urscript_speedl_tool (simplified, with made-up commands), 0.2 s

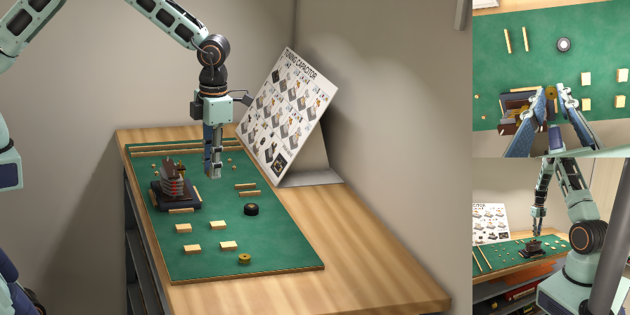R -32 732 1701, 1 100 0, 40 0 -91, 24. Base. Camera 851, 1 38 92, 100 -3 0

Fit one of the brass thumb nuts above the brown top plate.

speedl(in_tool([-0.119, -0.073, -0.130, 0.00, 0.01, -0.69]), a=5)
rq_move(221)
set_base([0.000, 0.000, 0.00])
